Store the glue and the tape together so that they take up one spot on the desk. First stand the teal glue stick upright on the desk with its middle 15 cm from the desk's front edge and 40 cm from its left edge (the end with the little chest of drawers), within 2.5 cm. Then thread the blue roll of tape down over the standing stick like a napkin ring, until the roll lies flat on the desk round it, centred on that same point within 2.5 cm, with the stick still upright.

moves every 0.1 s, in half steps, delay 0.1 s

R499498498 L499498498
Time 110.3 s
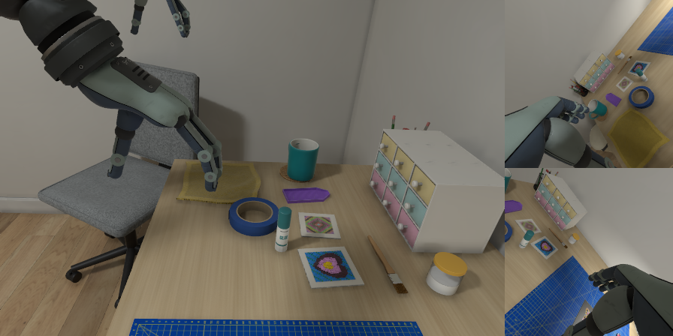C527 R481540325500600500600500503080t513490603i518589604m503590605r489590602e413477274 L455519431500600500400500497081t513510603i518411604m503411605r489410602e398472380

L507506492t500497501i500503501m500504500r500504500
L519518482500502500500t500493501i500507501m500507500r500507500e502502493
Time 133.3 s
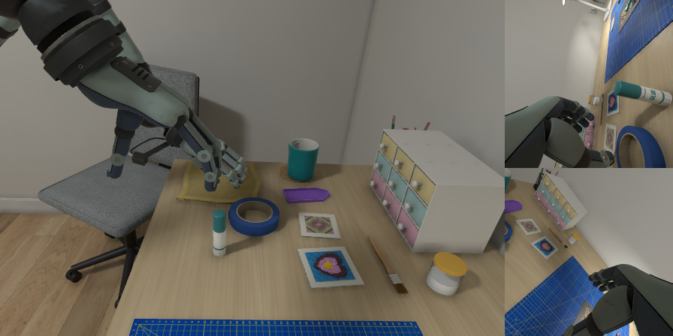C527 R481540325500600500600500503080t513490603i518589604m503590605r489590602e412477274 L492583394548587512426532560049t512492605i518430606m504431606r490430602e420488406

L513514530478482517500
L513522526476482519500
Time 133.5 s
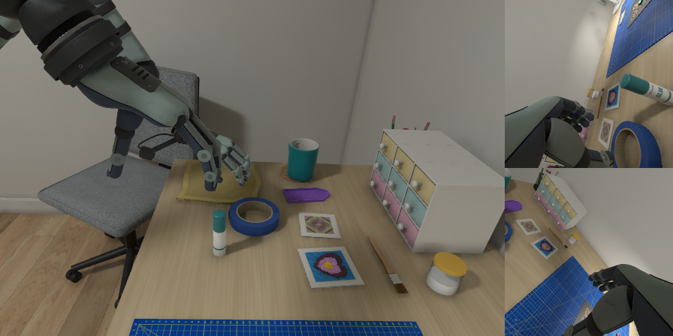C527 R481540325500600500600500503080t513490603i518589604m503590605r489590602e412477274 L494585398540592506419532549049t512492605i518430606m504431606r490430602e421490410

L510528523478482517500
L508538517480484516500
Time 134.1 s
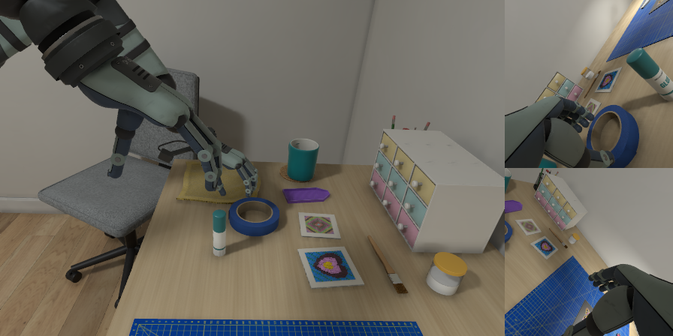C527 R481540325500600500600500503080t513490603i518589604m503590605r489590602e412477274 L497597403524597492408525530049t512492605i518430606m504431606r490430602e426499415

L498504497
hold
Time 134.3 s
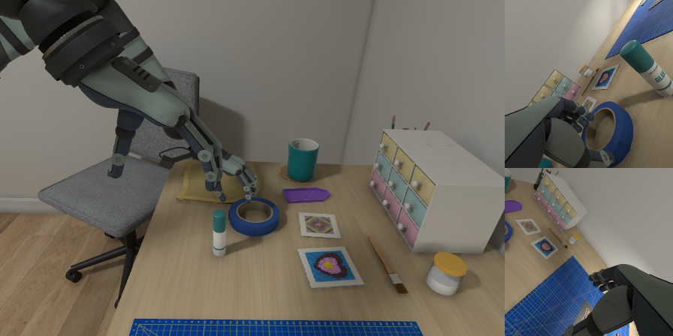C527 R481540325499600500600501503080t513490603i518589604m503590605r489590602e412477274 L497599403524597492408526530049t512492605i518430606m504431606r490430602e427501415

hold
hold
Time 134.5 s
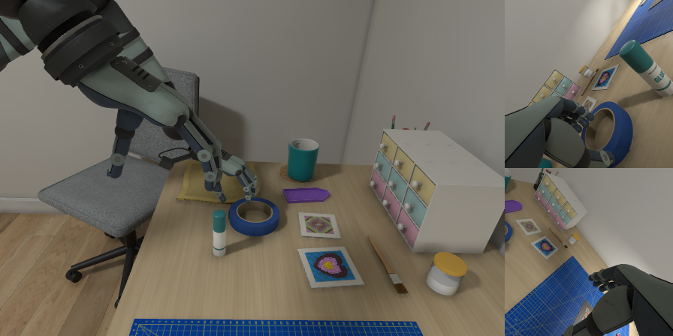C527 R481540325500600500600500503080t513490603i518589604m503590605r489590602e412477274 L497599403524597492408526530049t512492605i518430606m504431606r490430602e427501415

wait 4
L498516497t500495500i500503500m500504500r500503500
L496534498t500494500i500504500m500505500r500505500
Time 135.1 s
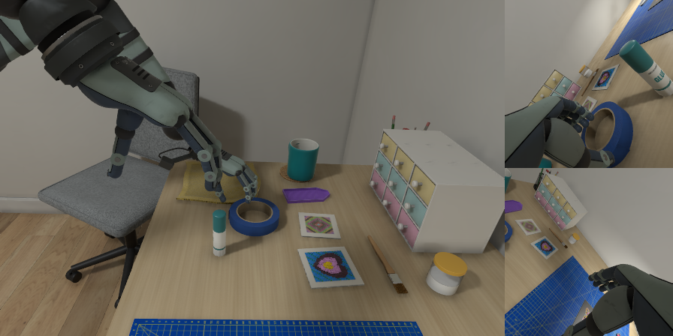C527 R481540325500600500600500503080t513490603i518589604m503590605r489590602e412477274 L497600403525597492408526530048t512491605i518430606m504431606r490430602e428502415

L497540500m500505500
L497534500t500495500i500505500m500506500r500505500
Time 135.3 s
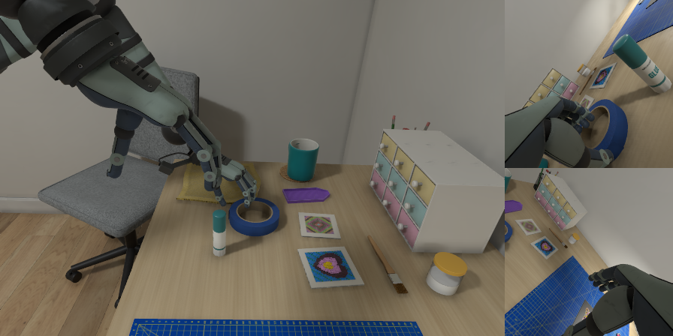C527 R481540325500600500600500503080t513490603i518589604m503590605r489590602e412477274 L497603403524597492408526530043t512489605i518432606m504433606r490433602e429504415

L496520498t500496500i500505500m500506500r500505500
L498504497t500496500i500506500m500506500
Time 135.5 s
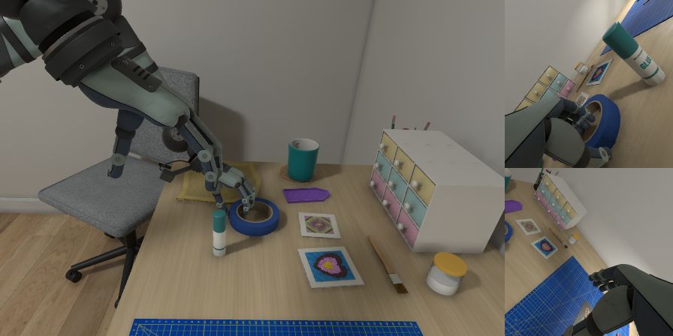C527 R481540325499600500600501503080t513490603i518589604m503590605r489590602e412477274 L497607403524597492408525530038t513486605i518434606m504436606r490435602e430507416

Lt500496500i500506500m500506500r500504500
Lt500496500i500507500m500506500r500504500
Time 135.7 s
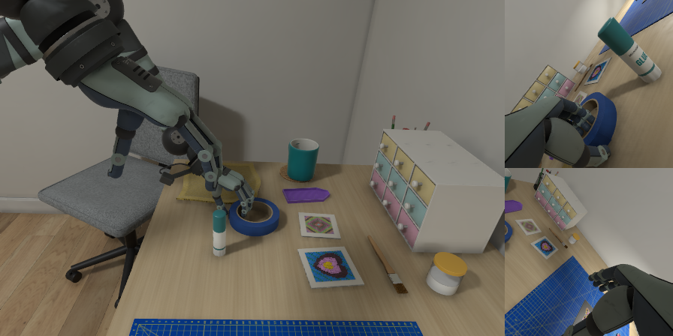C527 R481540325500600500600500503080t513490603i518589604m503590605r489590602e412477274 L496608403524597492408526530031t513483605i518439606m504441606r490439602e431508416

Lt500496500i500507500m500506500r500504500
Lt500495500i500507500m500506500r500504500
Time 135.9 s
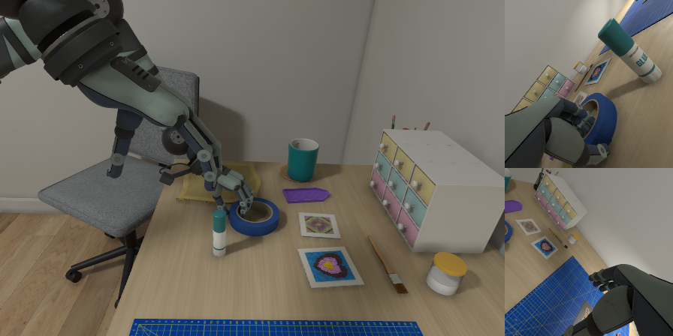C527 R481540325500600500600500503080t513490603i518589604m503590605r489590602e412477274 L496608403524597492408526530026t513481605i518441606m504444606r490440602e431508416

Lt500495500i500507500m500506500r500504500
Lt500495500i500507500m500506500r500504500
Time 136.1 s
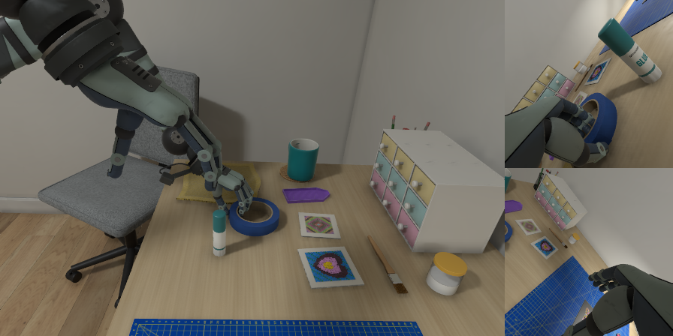C527 R481540325500600500600500503080t513490603i518589604m503590605r489590602e412477274 L496608403524597492408526530020t513479605i518446606m504447606r490443602e431508416

Lt500500499i500502499m500506499r500504500
Lm500506499r500504500
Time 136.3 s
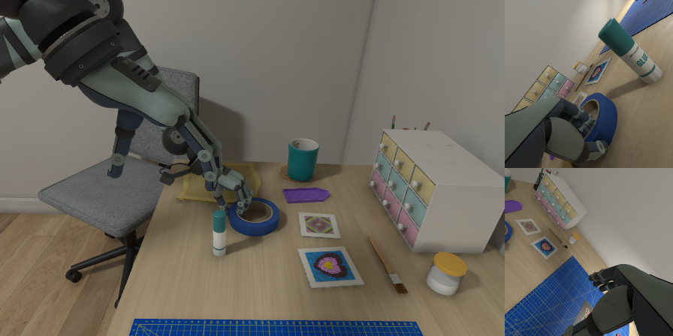C527 R481540325500600500600500503080t513490603i518589604m503590605r489590602e412477274 L496608403524597492408526530015t513478605i518449606m504451606r490446602e431508416

Lt500493498i499506498m500502499r500506500
Lt501485497i499509498r500508500
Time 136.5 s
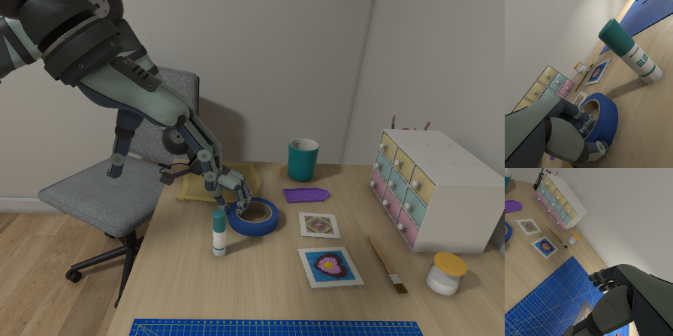C527 R481540325500600500600500503080t513490603i518589604m503590605r489590602e412477274 L496608403524597492408526530016t513479604i518449605m504453606r490448602e431508416

Lt502481495i499511497m500502498r500509500
Lt501484496i500508497r500502499
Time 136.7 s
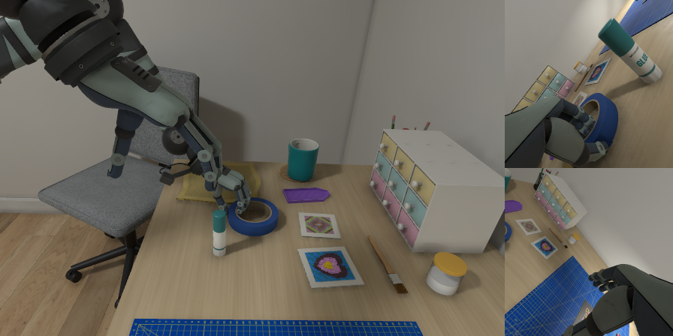C527 R481540325500600500600500503080t513490603i518589604m503590605r489590602e412477274 L496608403524597492408526530013t513478604i517451606m503453606r489450603e431508416

L499496498r500504498
L499486498i500509497r501504498
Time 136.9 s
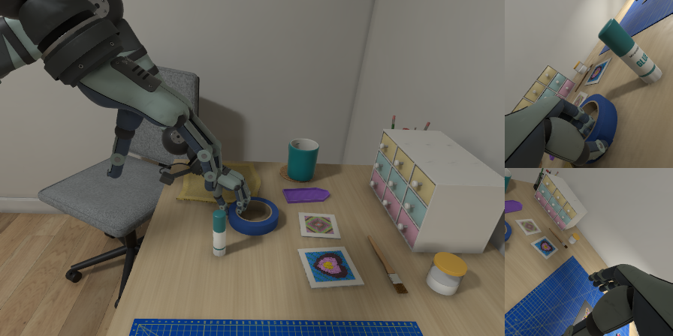C527 R481540325500600500600500503080t513490603i518589604m503590605r489590602e412477274 L496608403524597492408526530013t514477605i517451606m503453605r489451603e431508416

L498470497m500502499r500503499
L493450491
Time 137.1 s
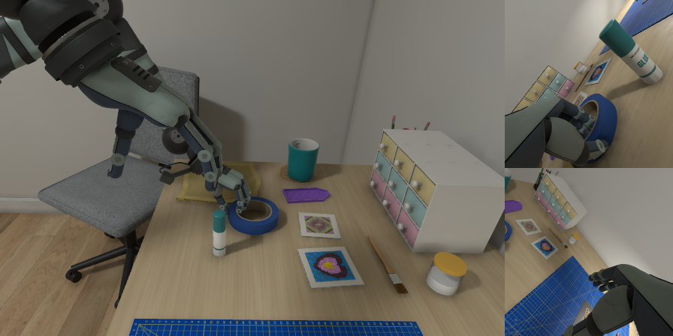C527 R481540325499600500600501503080t513490603i518589604m503590605r489590602e412477274 L497607403524597492408526530013t514477605i518451606m503453605r489451603e430507416

L488432484
L484426480t499484495
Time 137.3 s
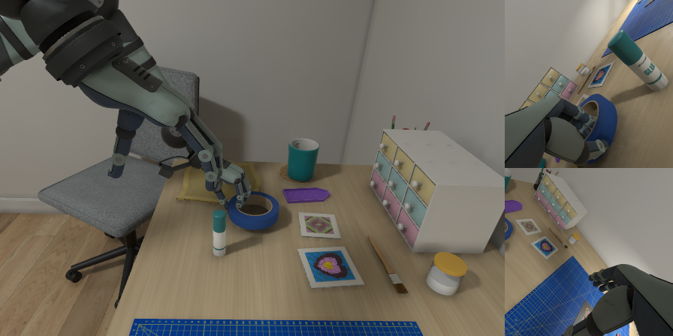C527 R481540325499600500600501503080t513490603i518589604m503590605r489590602e412477274 L496602402524597492408526530013t514477605i518451606m503453605r489451603e428503415

L481428476t499482495i499511496r501504498
L480440475t499480494i499512496m500503499
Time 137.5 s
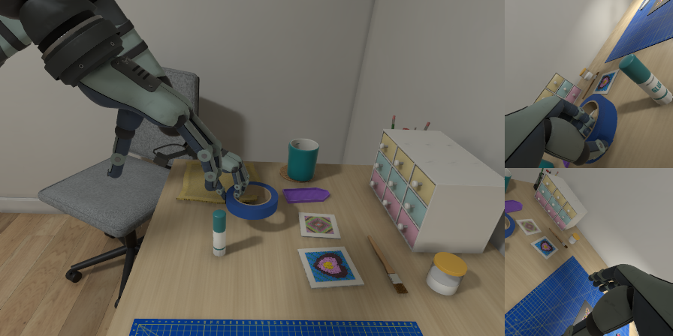C527 R481540325500600500600500503080t513490603i518589604m503590605r489590602e412477274 L494594400524597492408526530013t514477605i518451606m503453605r489451603e424496413

L481450472
L477460467t499481494
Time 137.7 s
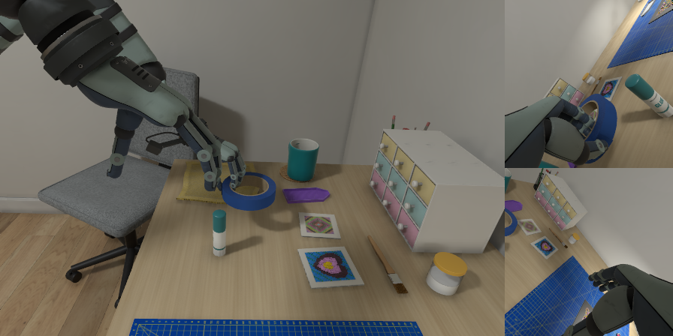C527 R481540325500600500600500503080t513490603i518589604m503590605r489590602e412477274 L492587397524597492408526530012t513477605i517451606m503453605r489451602e420490411

L472468461i500512495
L468476456
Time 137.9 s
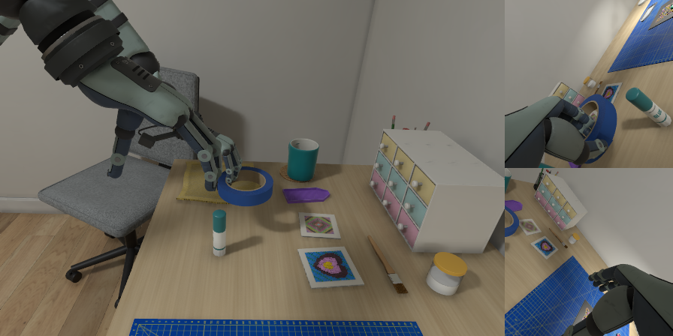C527 R481540325499600500600501503080t513490603i518589604m503590605r489590602e412477274 L490583394524597492408525530012t513477605i517450606m503453605r490451602e417486408

L464482452
L461490447
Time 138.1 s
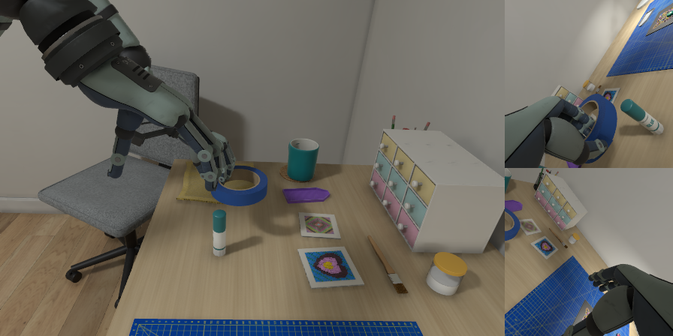C527 R481540325499600500600501503080t513490603i518589604m503590605r489590602e412477274 L487581389524597492408525530012t513477605i517451606m503453605r490451602e414483405

L460496445
L466500453
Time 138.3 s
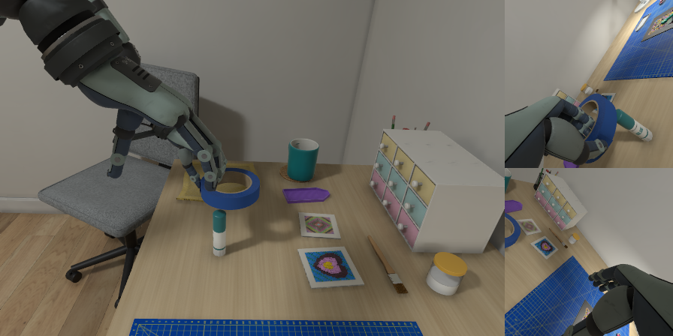C527 R481540325500600500600500503080t513490603i518589604m503590605r489590602e412477274 L481580382524597492408525530012t513477605i517451606m503453605r490451602e412479399

L475500469
L486500483
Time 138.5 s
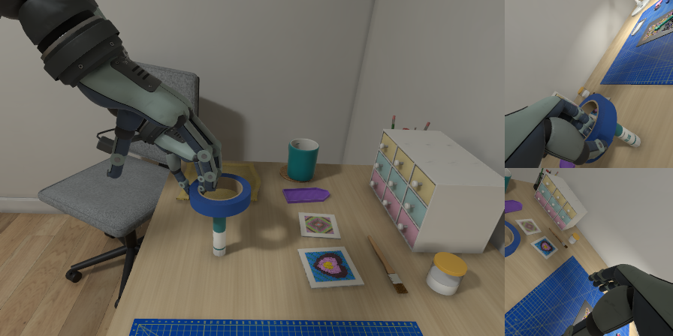C527 R481540325500600500600500503080t513490603i518589604m503590605r489590602e413477274 L478580378524597493408525530012t513477605i517451606m503453605r490451602e411479396

hold
hold
